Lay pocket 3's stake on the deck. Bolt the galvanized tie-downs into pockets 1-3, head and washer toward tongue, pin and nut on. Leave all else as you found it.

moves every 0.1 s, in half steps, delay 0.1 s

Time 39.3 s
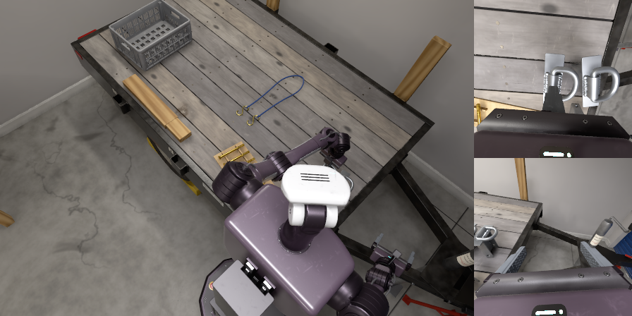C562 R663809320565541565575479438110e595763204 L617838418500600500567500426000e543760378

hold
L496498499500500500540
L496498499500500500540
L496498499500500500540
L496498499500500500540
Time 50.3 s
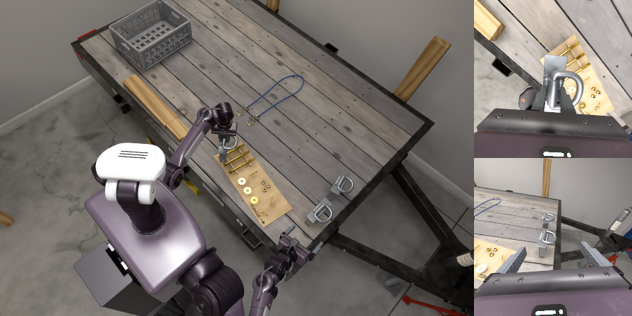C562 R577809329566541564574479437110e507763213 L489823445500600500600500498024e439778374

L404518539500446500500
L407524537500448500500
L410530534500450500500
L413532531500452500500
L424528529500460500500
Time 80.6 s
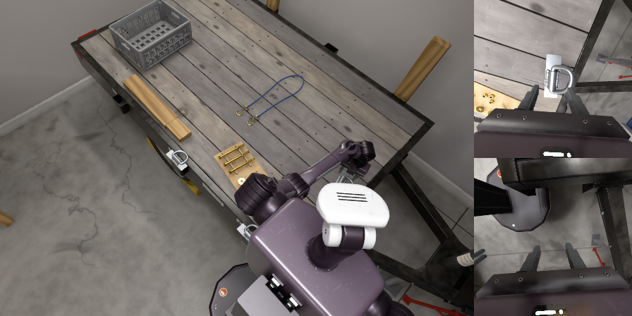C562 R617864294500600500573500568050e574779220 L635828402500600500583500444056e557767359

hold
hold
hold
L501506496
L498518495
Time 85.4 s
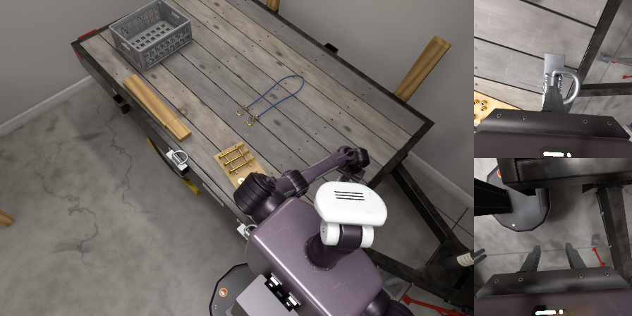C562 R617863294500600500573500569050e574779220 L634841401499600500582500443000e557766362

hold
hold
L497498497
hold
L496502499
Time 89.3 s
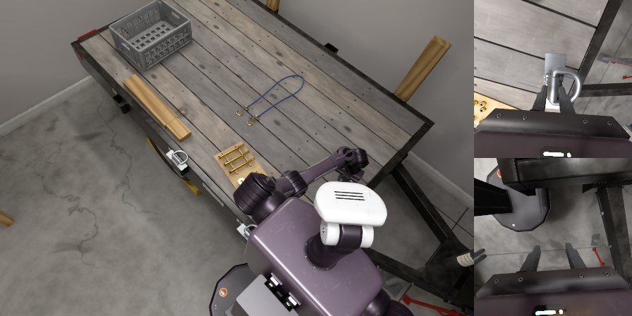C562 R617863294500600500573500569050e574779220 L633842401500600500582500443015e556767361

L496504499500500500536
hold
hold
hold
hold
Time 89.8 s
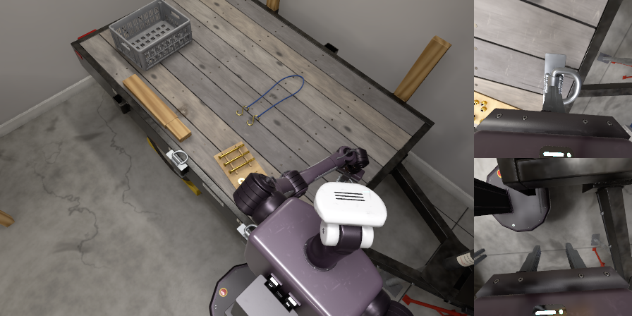C562 R617863294500600500573500569050e574779220 L633841402500600501582500443002e557767362

L499504497
hold
hold
hold
L496510499
L496516499
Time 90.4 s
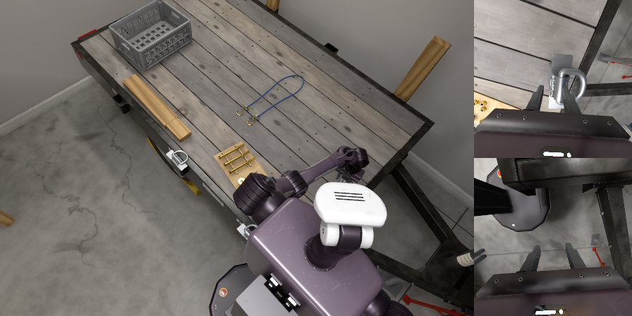C562 R617863294500600500573500569050e574779220 L633841401500600500582500443037e557767362

L496524499
L496532501499500502500
L493538502
L490544503
L488546504501500504500
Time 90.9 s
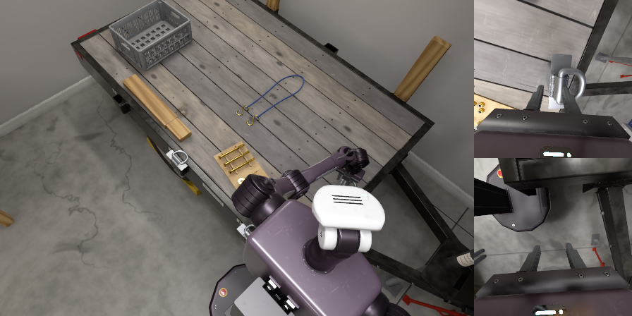C562 R616863293500600500573500569050e574779220 L634841401502600499581498442037e558765362

hold
hold
hold
L487546506504498508463
hold
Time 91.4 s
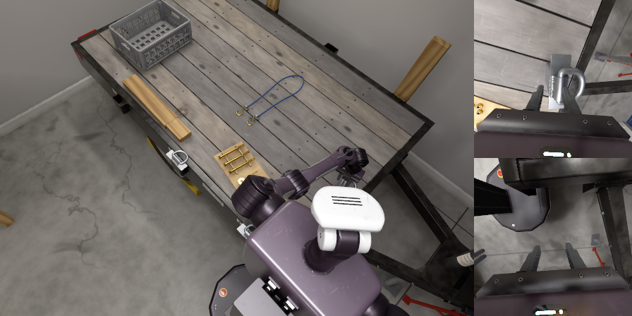C562 R616863293500600501573499569050e574779220 L635841401503600498581496441037e558765363

hold
hold
hold
hold
L490546503
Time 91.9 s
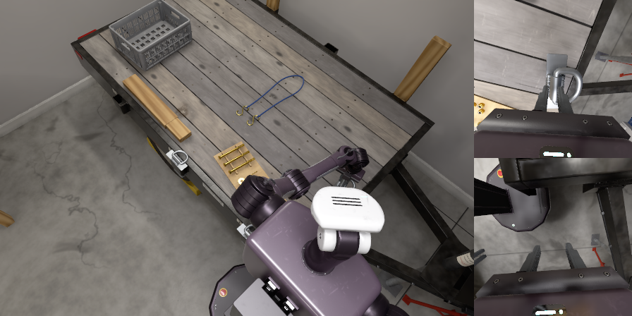C562 R616863293500600501573499569050e574780221 L634841401502600499581498441010e559764363

hold
hold
hold
L494538498500498500540
L496532499500498500540
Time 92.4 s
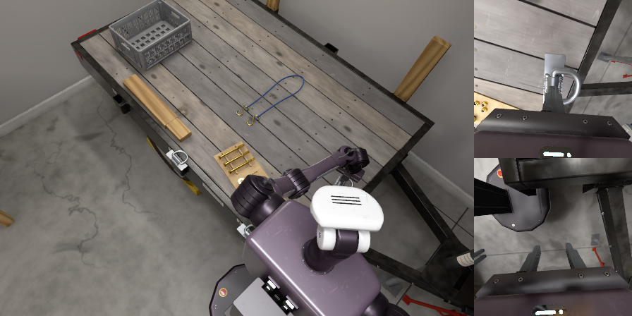C562 R616863294500600500573499569050e574780221 L634841402500600500581500442000e559764363

L496518499500500500540
L496506499501500498540
L494500500500500500535
L491494501
L494494500
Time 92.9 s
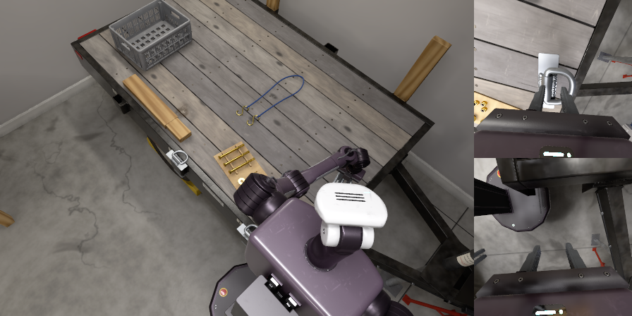C562 R617863294500600500573500568050e574780220 L634841401499600500581501442038e558766362

hold
hold
hold
hold
hold
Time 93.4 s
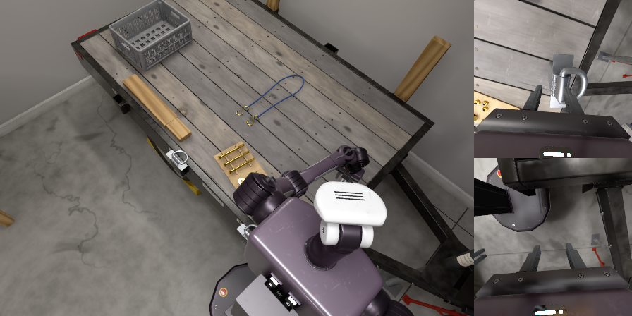C562 R617863294500600500573500569050e574779220 L633840402500600500581500442044e557767361

hold
hold
hold
hold
hold
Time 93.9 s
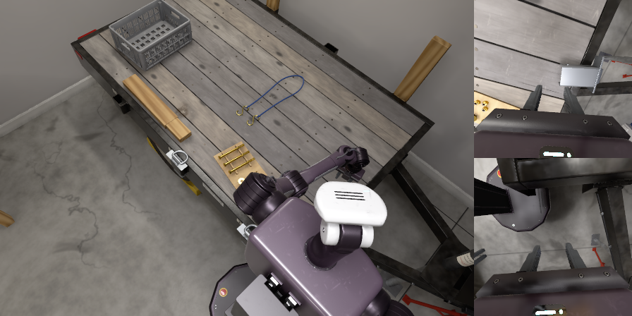C562 R617863294500600500573500569050e574779220 L633840402500600500581500442044e557767361

hold
hold
hold
hold
hold
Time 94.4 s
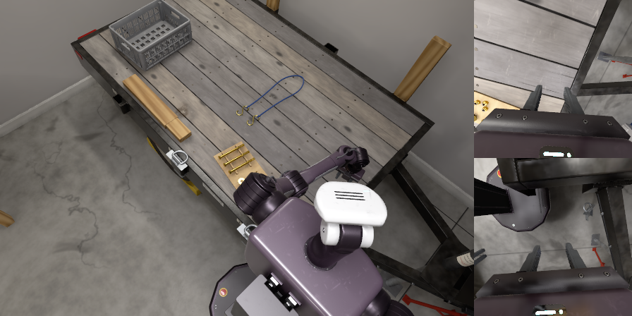C562 R617863294500600500573500569050e574779220 L633840402500600500581500442044e557767361

hold
hold
hold
hold
hold
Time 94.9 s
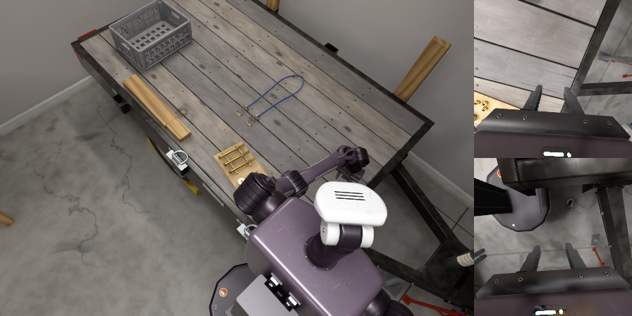C562 R617863294500600500573500569050e574779220 L633840402500600500581500442044e557767361

hold
hold
hold
hold
hold
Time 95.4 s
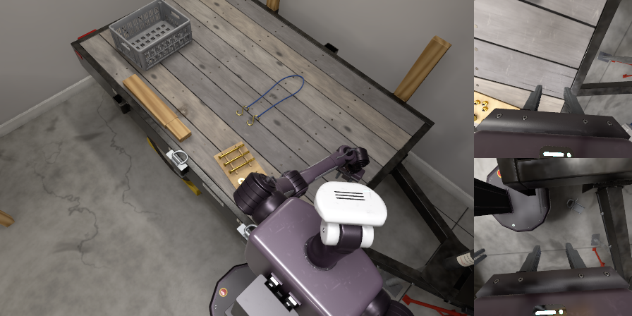C562 R617863294500600500573500569050e574779220 L633840402500600500581500442044e557767361

hold
hold
hold
hold
hold
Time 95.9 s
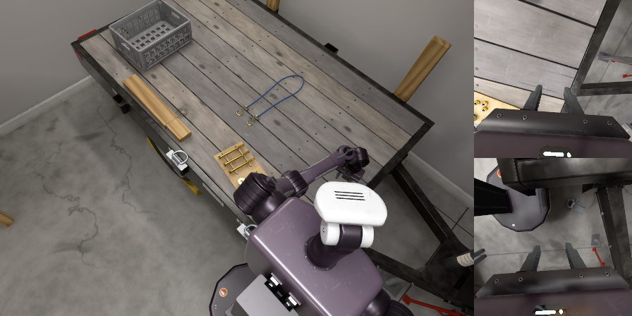C562 R617863294500600500573500569050e574779220 L633840402500600500581500442044e557767361

hold
hold
hold
hold
hold
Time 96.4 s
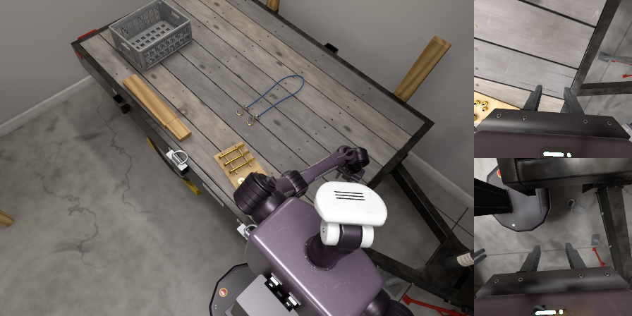C562 R617863294500600500573500569050e574779220 L633840402500600500581500442044e557767361

hold
L487500495500498500500
L472502490499496502500
L448506484497494503500
L426508481496494505500
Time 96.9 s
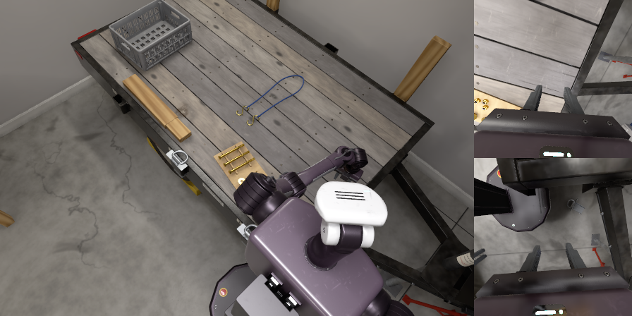C562 R617863294500600500573500569050e574779220 L631841401499600500582501443044e554769360

L402514477495492509500
L387516471494488511500
L380518469494488511500
L378518466494488513500
L378520466494488513500
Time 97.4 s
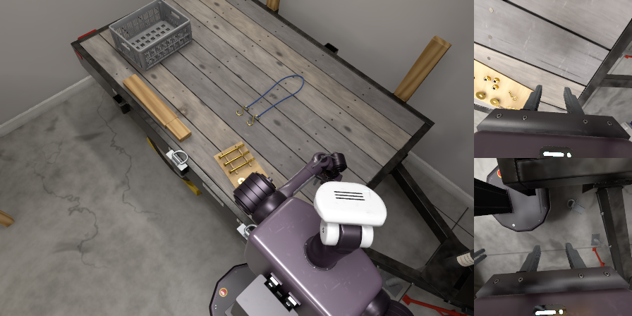C562 R617863294500600500573500569050e574779220 L604845394492600494587504451044e538782346

L378520468494488513500
L377518470494486513500
L376516472494486513500
L375514476494486513500e460502450
L378514481495486513500e466500458
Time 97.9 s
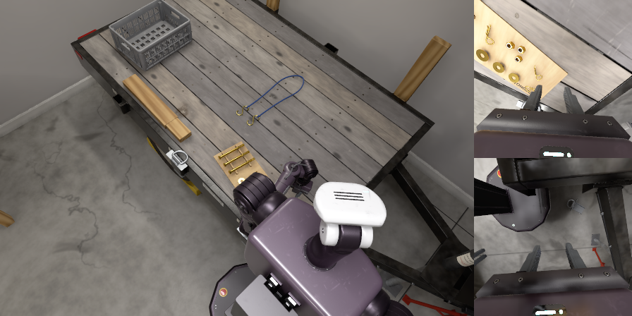C562 R617863294500600500573500569050e574779220 L569850386482597487592512462044e522786329

L376512484495486515500
L375510488494486517500
L373510494496484518500
L372508498496482518500
L373504500496484518500
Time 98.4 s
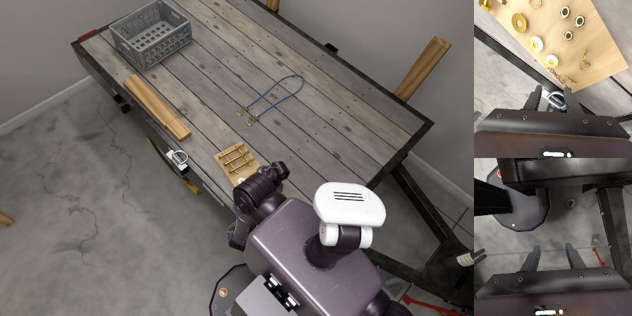C562 R617863294500600500573500569050e574780220 L534853382471593479594523474044e511786319

L375502501496484518500
L374500503498484518500
L373496507498484518500
L374490509497482520500
L375488512499484521500
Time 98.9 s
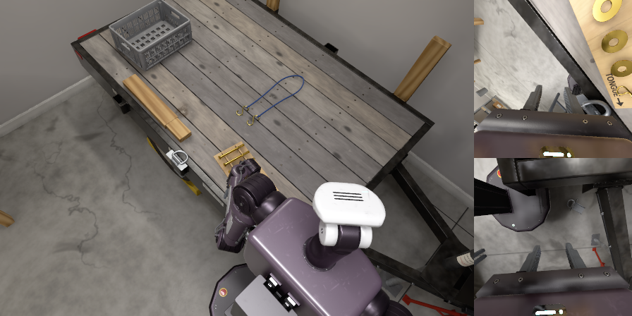C562 R617863294500600500573500569050e574780220 L499854383460587470592538488044e501784319

L376484514501484522500
L376480516501484522500
L377476519501484522500
L379472519501486522500
L382466522503486522500
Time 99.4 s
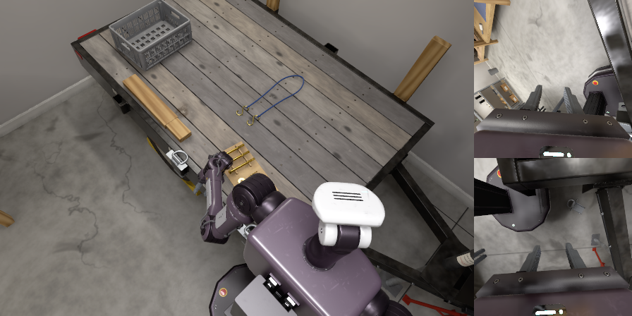C562 R617863294500600500573500569050e574780220 L460849388448576461582558504044e485779328

L383460527505486523500
L385456528505488523500
L390454531505488523500
L391448534507488523500e456458559
L392444537507490523500e457452561
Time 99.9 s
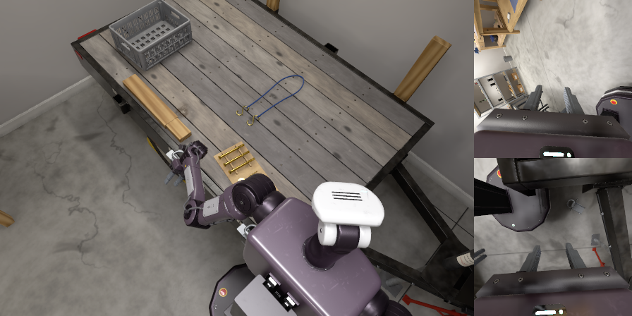C562 R617863294500600500573500569050e574780220 L428837397438565456566574516044e471770341

L398442538507492523500
L404440539507492523500
L419444533506494519500
L433454528505496517500
L455470518504496512500
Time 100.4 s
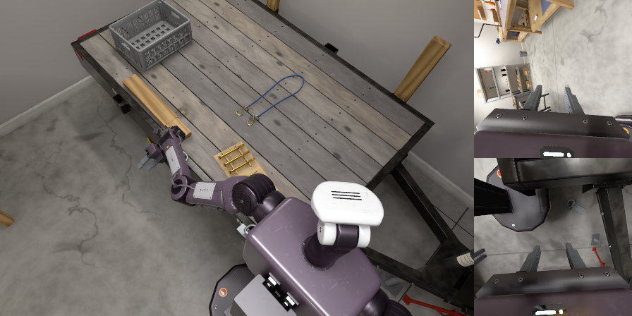C562 R617863294500600500573500569050e574779220 L403823407430555454549583524044e464759353

L475482510
L490490503501500503500
hold
hold
hold
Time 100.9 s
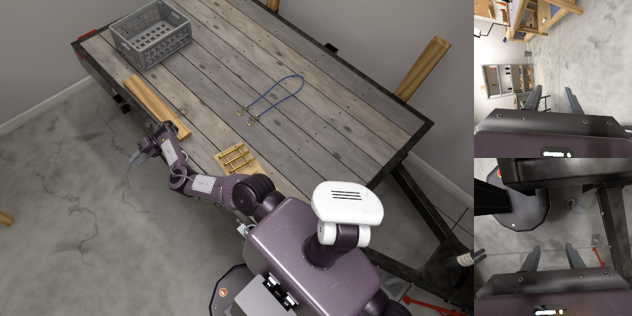C562 R617863294500600500573500569050e574779220 L396819410428551454544586527044e463755359

hold
hold
L501498496
L504498495
hold
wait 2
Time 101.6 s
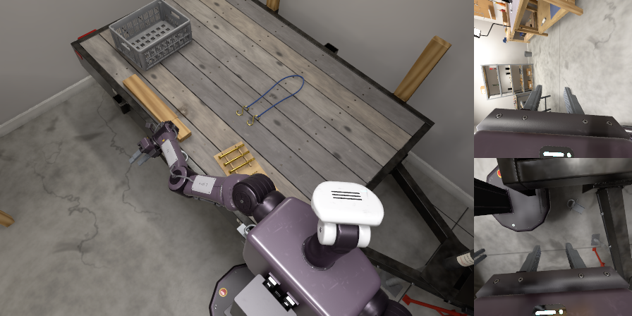C562 R617863294500600500573500569050e574779220 L397819410428551454544586527044e463755358

hold
R503500499500502500500
R508502501501504498500
R516504503501508498500e516506501
R522504503499512497500e525508502
R528506505499514497500e527508507
R532508507499518496500e531508509
